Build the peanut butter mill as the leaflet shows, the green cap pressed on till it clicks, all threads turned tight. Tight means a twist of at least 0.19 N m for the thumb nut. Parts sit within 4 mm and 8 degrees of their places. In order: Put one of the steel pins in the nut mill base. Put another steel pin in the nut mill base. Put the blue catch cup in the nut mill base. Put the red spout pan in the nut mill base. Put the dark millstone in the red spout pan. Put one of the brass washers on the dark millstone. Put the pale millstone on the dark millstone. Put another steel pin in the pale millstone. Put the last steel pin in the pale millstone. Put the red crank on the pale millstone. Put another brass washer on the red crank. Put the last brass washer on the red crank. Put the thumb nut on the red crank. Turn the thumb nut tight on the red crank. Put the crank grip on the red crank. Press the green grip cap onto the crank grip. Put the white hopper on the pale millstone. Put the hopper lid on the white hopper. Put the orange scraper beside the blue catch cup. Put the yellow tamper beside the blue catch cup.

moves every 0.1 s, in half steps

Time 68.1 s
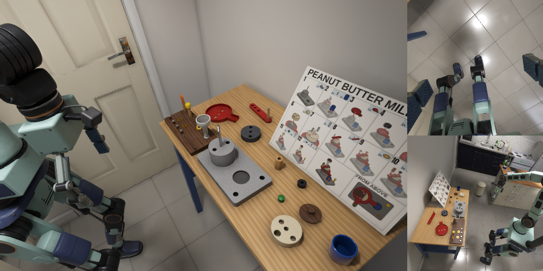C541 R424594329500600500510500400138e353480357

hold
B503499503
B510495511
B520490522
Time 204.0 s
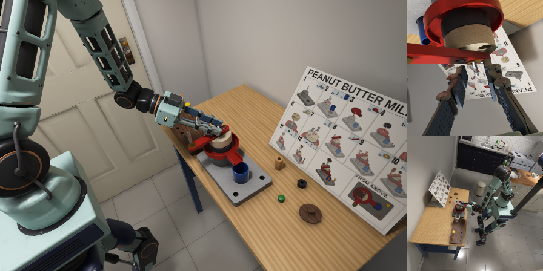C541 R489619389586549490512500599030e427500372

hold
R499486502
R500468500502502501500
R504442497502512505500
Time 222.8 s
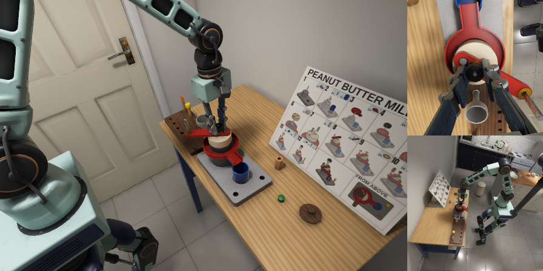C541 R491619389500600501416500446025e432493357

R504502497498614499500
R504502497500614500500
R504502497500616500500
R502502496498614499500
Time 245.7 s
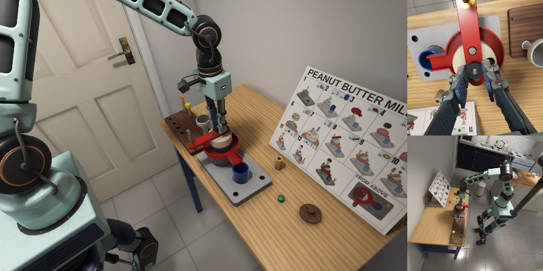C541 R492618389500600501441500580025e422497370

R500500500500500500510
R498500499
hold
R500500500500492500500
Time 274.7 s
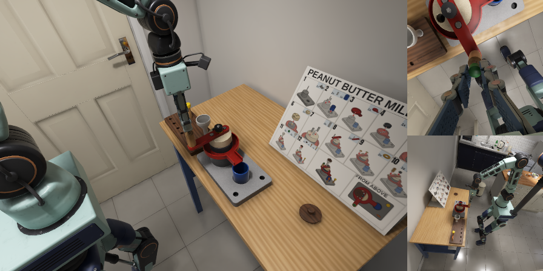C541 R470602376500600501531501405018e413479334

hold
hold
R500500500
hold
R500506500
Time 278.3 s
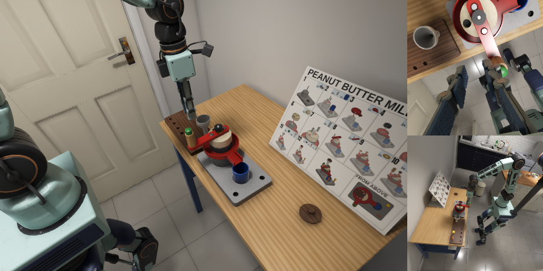C541 R472601391500600500537500407029e418482342

R513558585500488500500
R513560585501488498540
R514560583501490498540
R511556575503490499540
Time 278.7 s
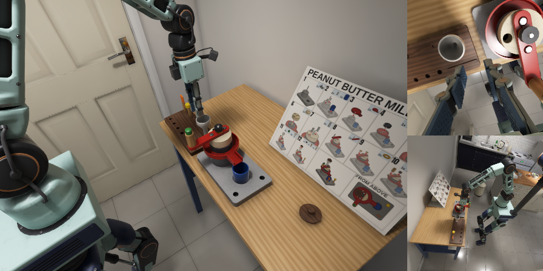C541 R475614410500600499545499411038e428491358

R510550561503492499535
R507540544
R504528527501498498500
R503518513
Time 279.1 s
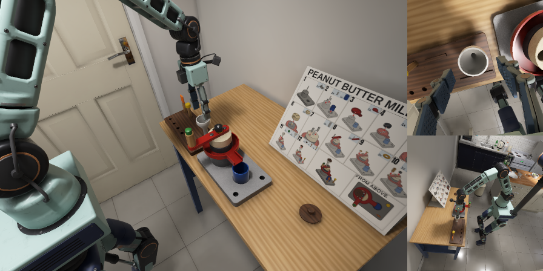C541 R476623420500600499548499412072e433499367

R500508504503498499500
R500500500
hold
hold
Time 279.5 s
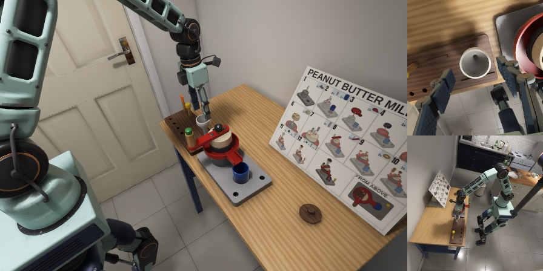C541 R476624420501600501549500413072e433499367

R502514501
R502526501
R500538500
R499540497
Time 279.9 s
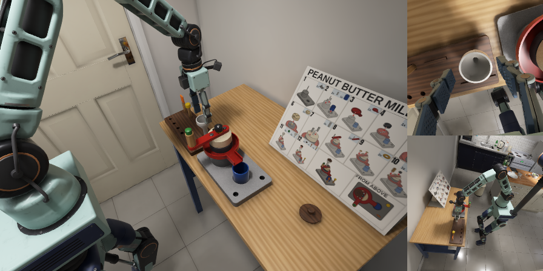C541 R477629420500600501549500413072e434501369

R501532498
R500520500
R500508500
hold
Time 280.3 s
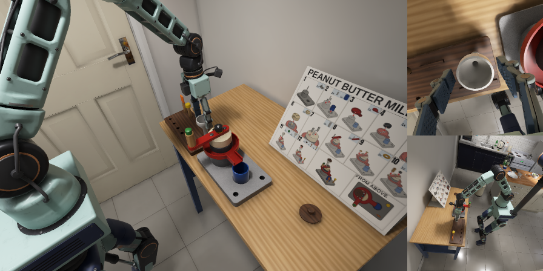C541 R477634420500600501549500413073e436504370

R500500500500500500480
hold
hold
hold
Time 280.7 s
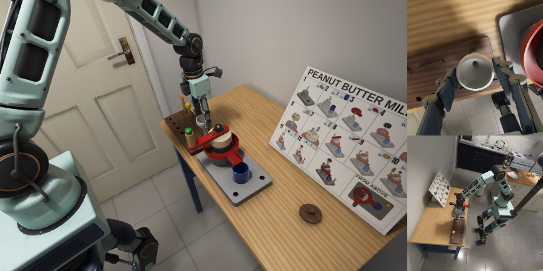C541 R477634420500600501549500413056e436504370

hold
hold
R500500500500500500495
hold
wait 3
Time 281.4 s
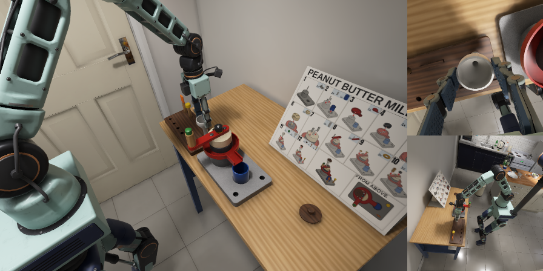C541 R477634420500600501549500413055e436504370

R500486500
R500468500
R501440498
R503418495
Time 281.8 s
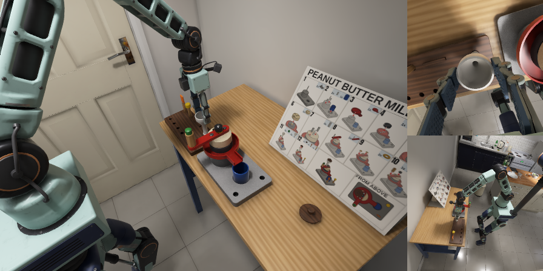C541 R477627420501600501549500413055e434500368

R505404485
R510402476499498502500
R518404460
R524414447498498499500
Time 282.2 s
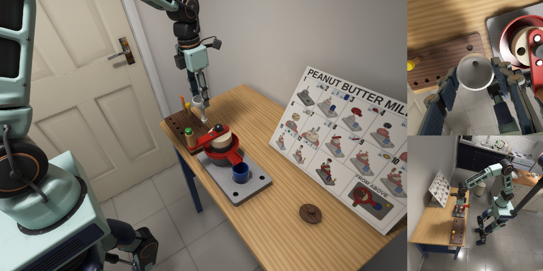C541 R479606415500600501550501413055e429491357

R530434432498498499500
R534452423
R533476427
R527494442
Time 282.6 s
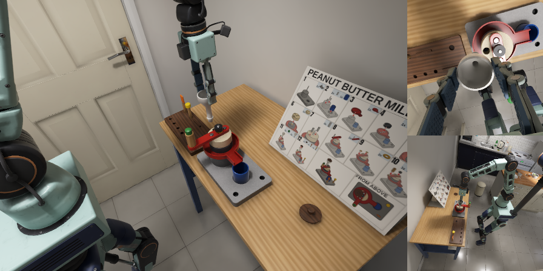C541 R486595399501600501551500414055e426486347

R515508465
R505516485500498500500
R502512496
hold
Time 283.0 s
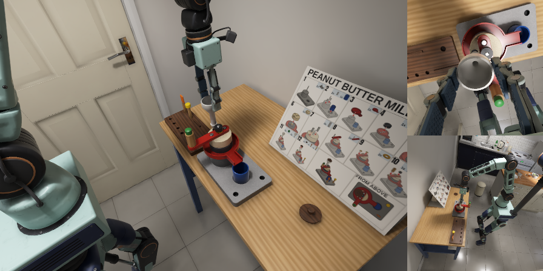C541 R488597395500600501551500414055e427486346

hold
hold
R499502502
R499506502
R500510500
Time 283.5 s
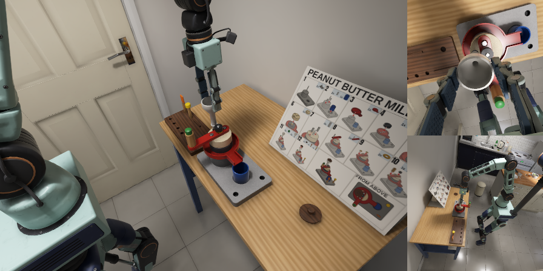C541 R488598395501600501551500414055e427486346

R500512500
R500512500
R500510500
R500510500
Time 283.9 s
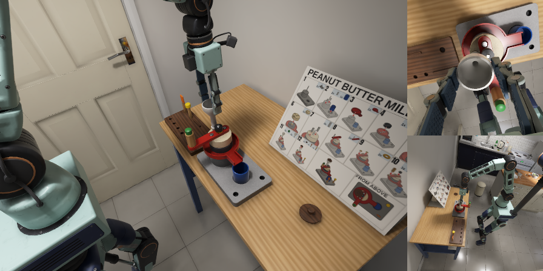C541 R488601395501600501551500414055e428487347

R500512500
R500512500
R500510500
R500508500
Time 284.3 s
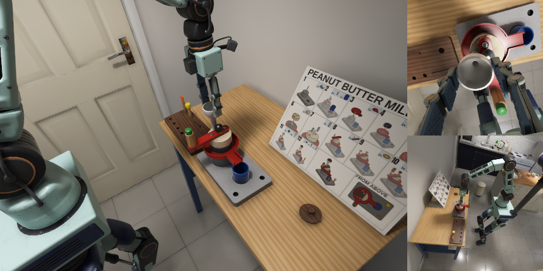C541 R488603395500600500551500414055e429488348

hold
hold
R500502500500500500510
hold
hold
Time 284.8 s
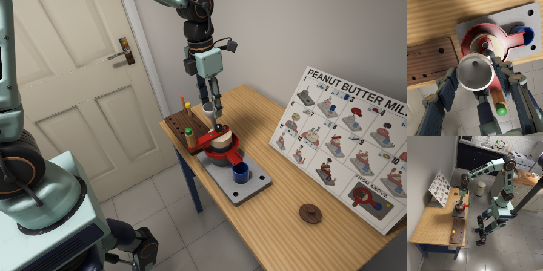C541 R488603395501600501551500414063e429488348

hold
R500496500
R500484500
R500468500
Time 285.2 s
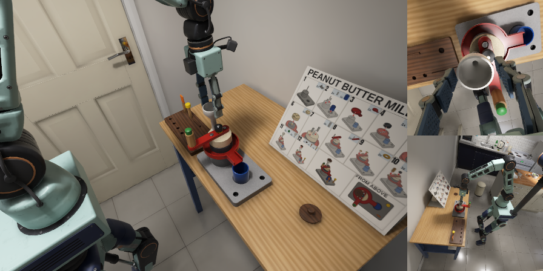C541 R488602395501600501551500414066e428487348

R502442496
R507422490
R521424477
R537446463499502502469
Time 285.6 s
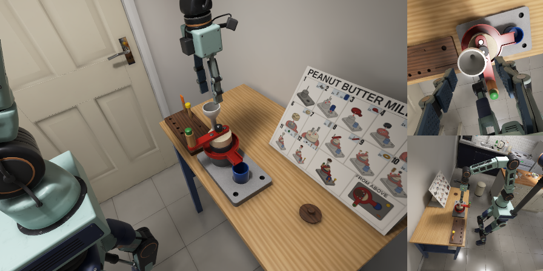C541 R490588393501600501552500414066e425484343

R555480445
R565510434
R567536431
R565550434
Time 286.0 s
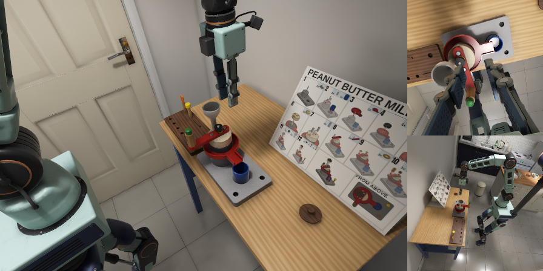C541 R503588380500600501551501414035e431486341

R562560435
R561562437499502497500
R558566438
R557568441
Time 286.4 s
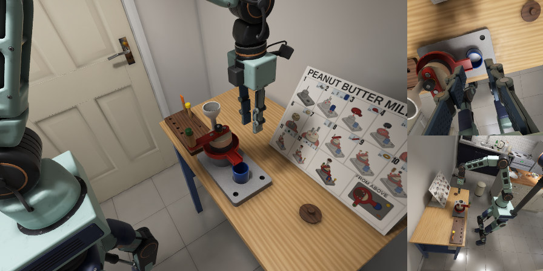C541 R516602366500600500550500413035e442492341

R556568443
R557570441
R557570441
R555568440500502500500
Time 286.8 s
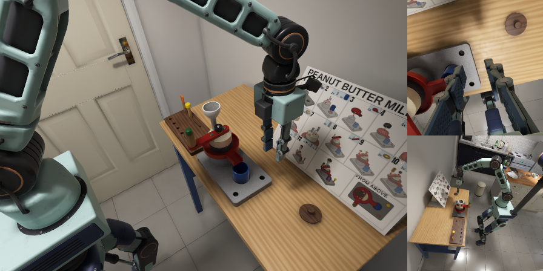C541 R529617353500600500550500413035e455501339

R554568442
R557570441
R556570443
R552566446
